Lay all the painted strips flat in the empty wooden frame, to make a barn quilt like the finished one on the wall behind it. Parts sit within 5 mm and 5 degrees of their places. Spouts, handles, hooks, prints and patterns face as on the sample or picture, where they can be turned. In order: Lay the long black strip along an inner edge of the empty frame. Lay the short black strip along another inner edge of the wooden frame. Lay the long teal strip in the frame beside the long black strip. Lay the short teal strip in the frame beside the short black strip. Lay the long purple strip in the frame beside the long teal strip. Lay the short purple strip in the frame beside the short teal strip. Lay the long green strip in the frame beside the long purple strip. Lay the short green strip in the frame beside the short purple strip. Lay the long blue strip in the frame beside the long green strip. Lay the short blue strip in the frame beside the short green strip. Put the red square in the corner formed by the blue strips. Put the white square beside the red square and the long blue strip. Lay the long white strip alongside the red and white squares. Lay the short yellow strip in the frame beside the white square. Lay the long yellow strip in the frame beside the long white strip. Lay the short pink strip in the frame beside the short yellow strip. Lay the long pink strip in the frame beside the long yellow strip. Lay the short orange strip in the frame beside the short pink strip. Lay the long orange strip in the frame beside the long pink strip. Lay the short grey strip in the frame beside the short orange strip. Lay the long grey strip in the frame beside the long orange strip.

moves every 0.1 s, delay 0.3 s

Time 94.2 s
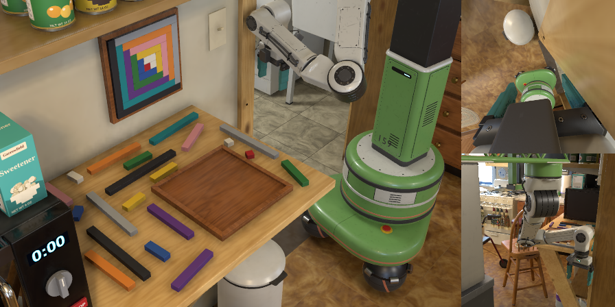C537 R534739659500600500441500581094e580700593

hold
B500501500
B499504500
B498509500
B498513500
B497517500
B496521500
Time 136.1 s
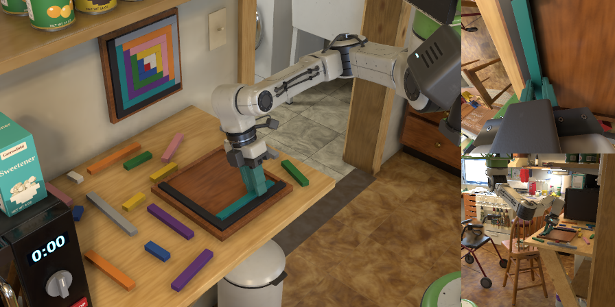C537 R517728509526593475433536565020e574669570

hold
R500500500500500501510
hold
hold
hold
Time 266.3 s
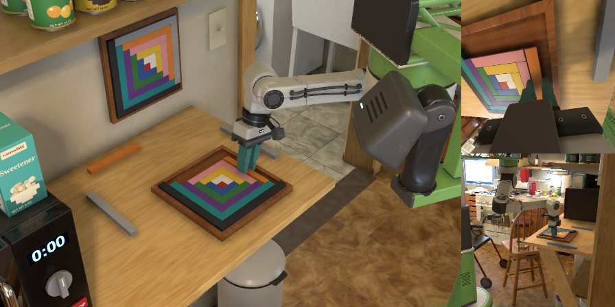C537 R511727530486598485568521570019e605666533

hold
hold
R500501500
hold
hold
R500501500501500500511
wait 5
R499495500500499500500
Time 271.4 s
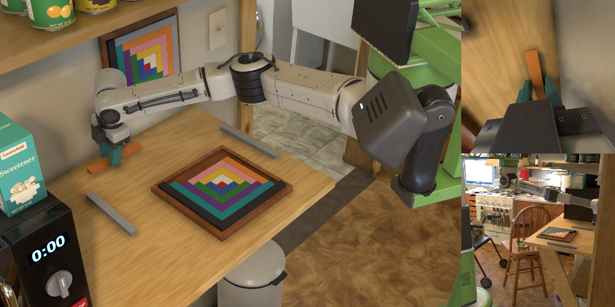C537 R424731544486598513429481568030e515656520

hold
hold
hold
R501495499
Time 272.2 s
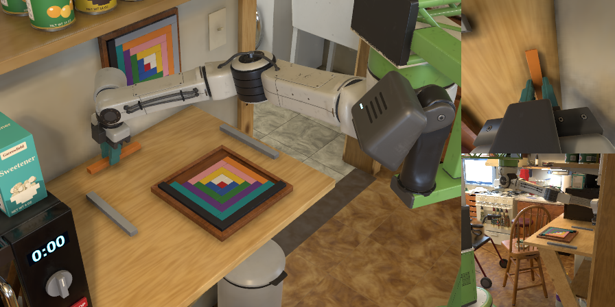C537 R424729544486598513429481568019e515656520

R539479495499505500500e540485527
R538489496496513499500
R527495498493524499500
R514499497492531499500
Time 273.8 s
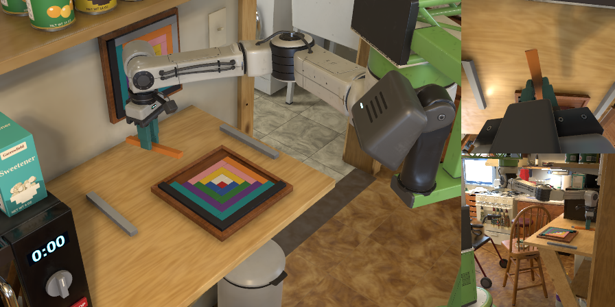C537 R451716540503600497553501585019e535651534

R511500498499533493500
R511500498499533492500
R510499498499533492500
R510500498500533492500
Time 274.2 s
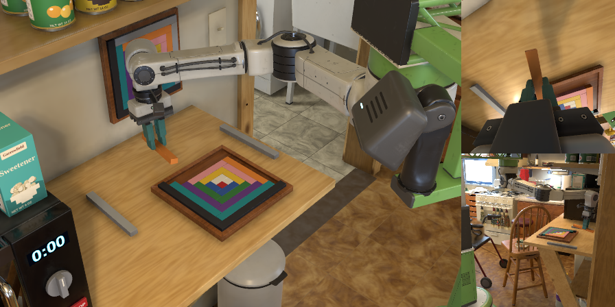C537 R457716539510599491589495545019e536652534

R511500498501533491500e502497501
R511499498502533491500
R510499498502532490500
R510500498502532490500
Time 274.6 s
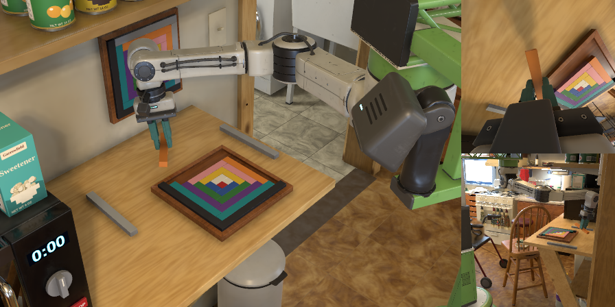C537 R461716538516598485599484498019e537652535

R510500497503532489500
R517500497503529490500
R527500496502522492500e523500508
R536503496501514495500e534501511
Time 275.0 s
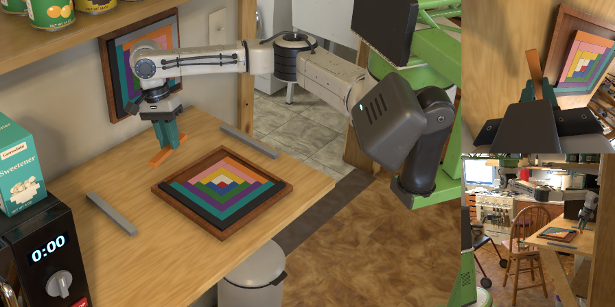C537 R465716538522595479583471453019e537652535

R539506495e539503511
R534510495500502499500
R523510497
R512509499
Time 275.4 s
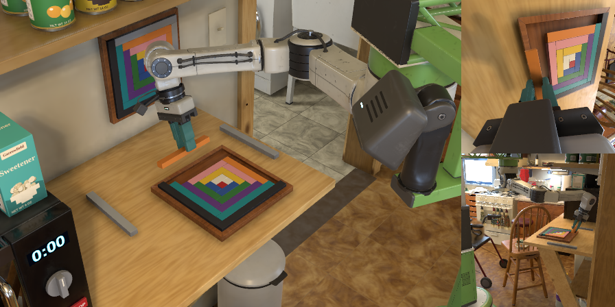C537 R479717536524594476568466435019e550653539

R505506500
R501503500
hold
hold
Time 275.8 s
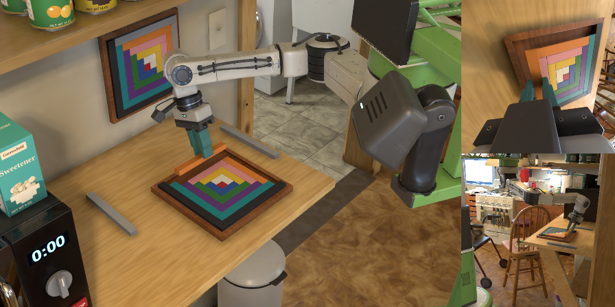C537 R485721535524594476568466435019e556655540

hold
R500506500
R499513500
R499514498
R500511497
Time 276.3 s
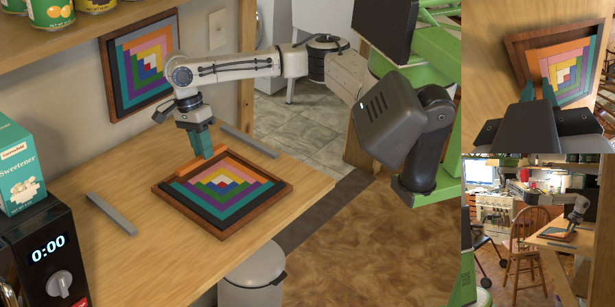C537 R485721535524594476568466435019e556656540

R501507496
R501504495
R501501496
R501501497
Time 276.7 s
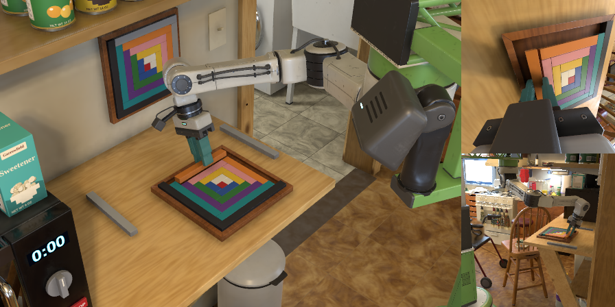C537 R485726535525594476568466435019e555659539

R500501499
R499501501
R499501501
hold
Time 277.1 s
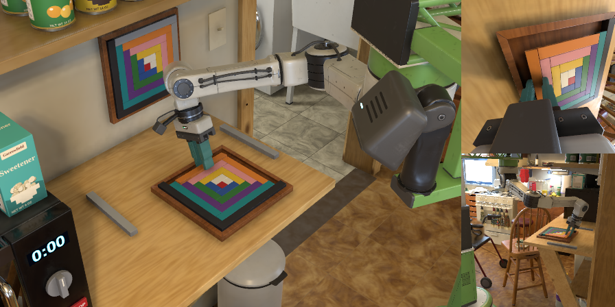C537 R485728533524594476568466435019e556660539

hold
hold
R500500500500500500511
hold
hold
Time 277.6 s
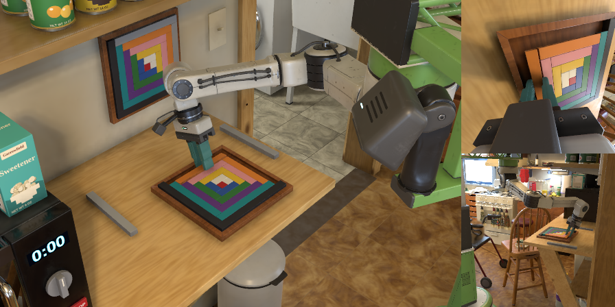C537 R485728533525594476568466435019e555660539

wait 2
R500500500
R500497500500499501500
R499489499500498501500
R495482497500495502500
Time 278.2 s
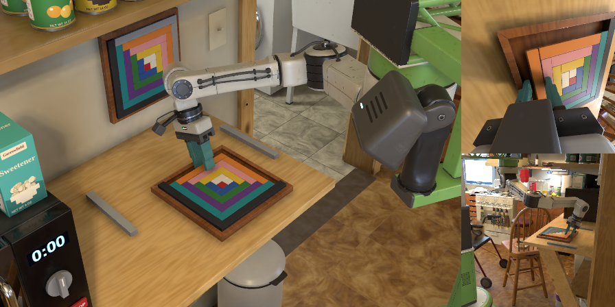C537 R485728533525594476568466435030e555660539

R487480491499488505500
R479482484498480508500
R471487478499475509500
R464491473499472510500e474496494
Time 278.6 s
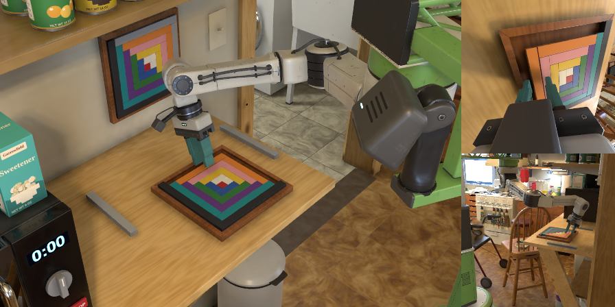C537 R484723532524595478572468439030e555657539

R461495471499470510500e471496492
R461497471500470510500e469499490
R461500471501470510500e470499489
R461501471501470509500
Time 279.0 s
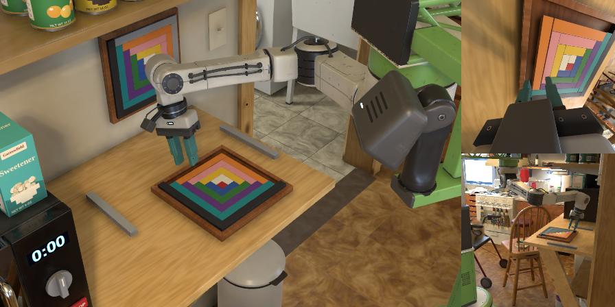C537 R473719524519597483591476466030e548656538

R461500472501470508500
R461501471502469508500
R462503471503469508500e468498482
R464505473503471507500e469498481
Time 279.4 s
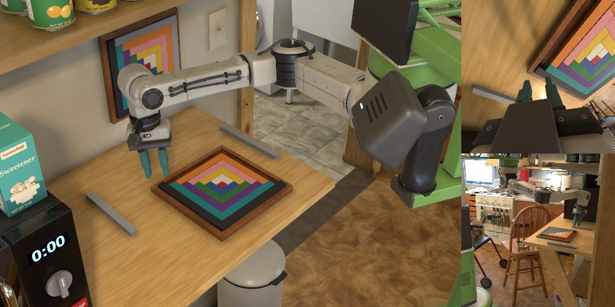C537 R454718510511599491599491514030e531656531

R469506477503475505500e474499482
R476506482502480504500e480501485
R484506488502486503500e486502489
R491507494501492502500e493502494
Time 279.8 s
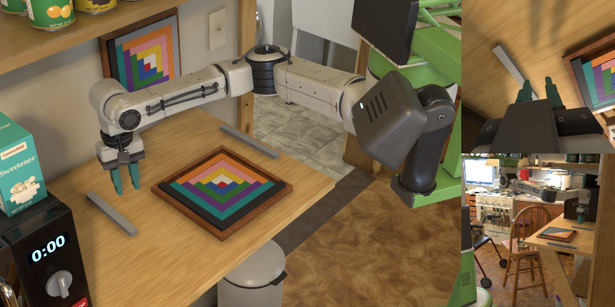C537 R439720498503600497584499555030e518655523

R496506497
R499503499
R500501500500500500500
R500500500
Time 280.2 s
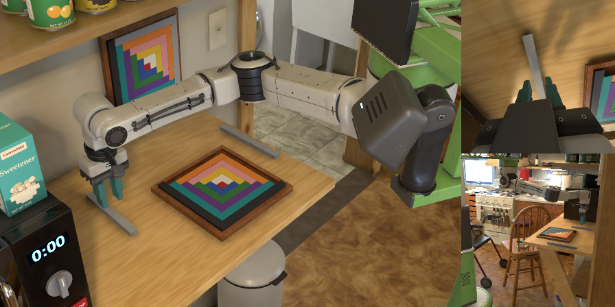C537 R432723494500600500572500569030e514656520

hold
hold
R501507500
R501514501500499500500
R500515501
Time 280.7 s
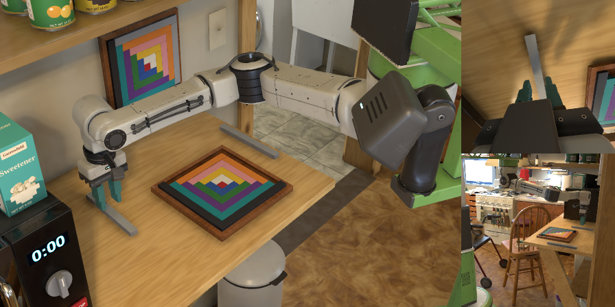C537 R432723493500600500572500569030e514656519

R500511501
R500508500
R500505500
R500502500
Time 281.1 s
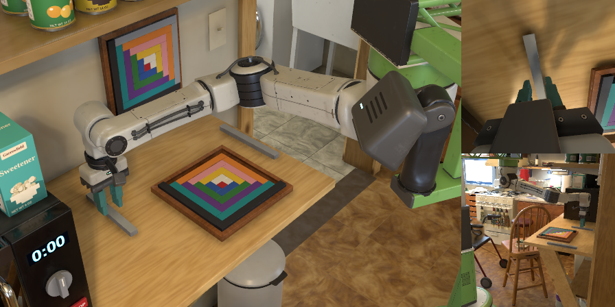C537 R432728494500600500572500570030e514659519

hold
hold
R501499500500500500470
hold
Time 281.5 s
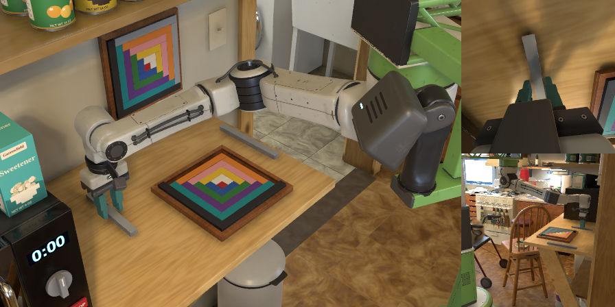C537 R432730494500600500572500570030e514660518

R500500500
hold
hold
hold
R500498500
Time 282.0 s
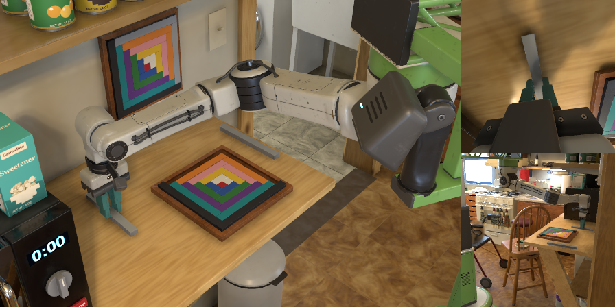C537 R432730494500600500572500570019e514660518

R500491500
R502482501
R509473504
R517469508500500501500
R532473516500499501500e532487526
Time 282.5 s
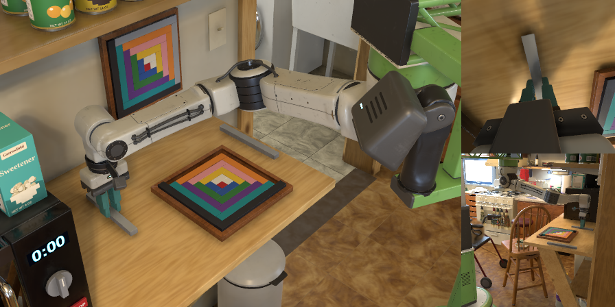C537 R432728494500600500572500570019e514658519

R545481522499499501500e545490531
R552489526e552496530
R554495527498500500500e555499526
R554498526
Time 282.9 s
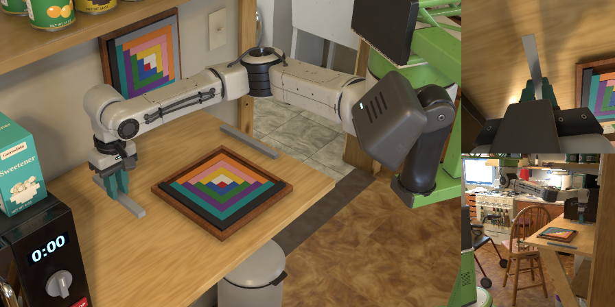C537 R442717499498600500571501570019e527654529

R554498527499499500500
R555500526499499500500e558502513
R555501527e562500510
R554501527499500501500e560500505
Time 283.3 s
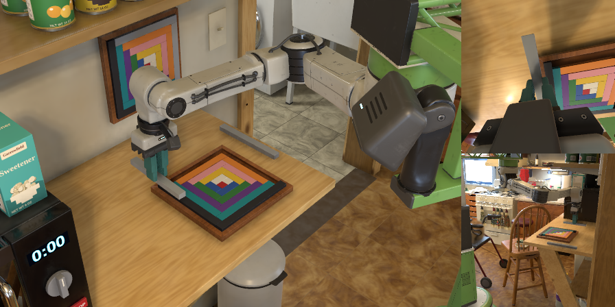C537 R464714510497600498571503571019e551654539

R553502527499499501500e560499501
R554503526e560498497
R552504526499499500500
R545506522
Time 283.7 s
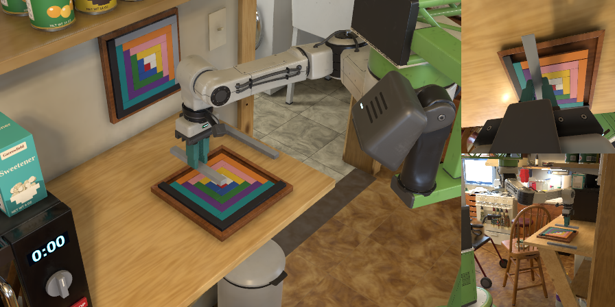C537 R487714522496600497570505571019e577654542

R537508518499500500500
R525509512
R515509508
R507507504
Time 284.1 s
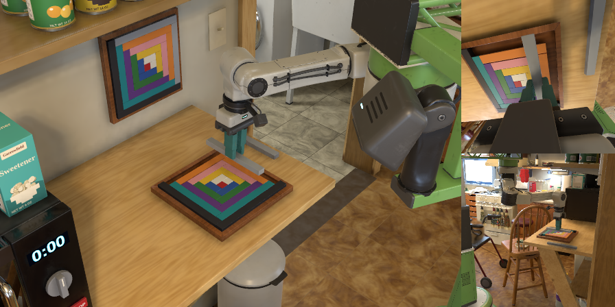C537 R507717532495600495569506572019e598655539

R503504502500500500500
hold
hold
hold
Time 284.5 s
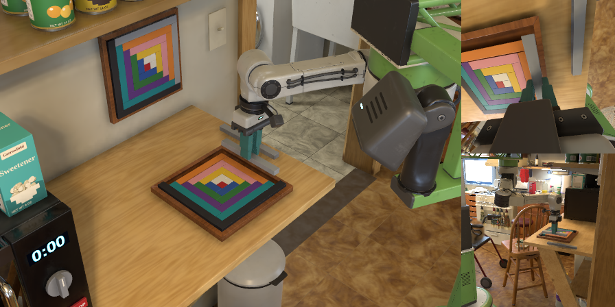C537 R513720535495600495569507572019e602656537

R501506499
R503511499
R503512499
R501509499
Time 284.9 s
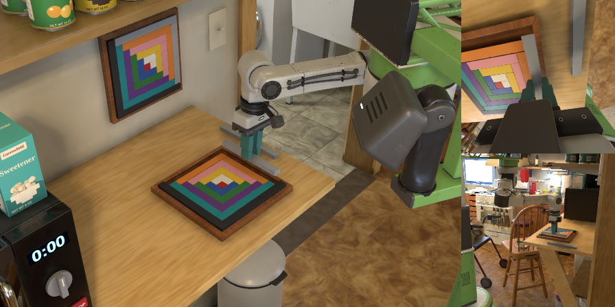C537 R513721535495600495569507572019e602657537

R500505497
R499502495
R499501495
R498500497
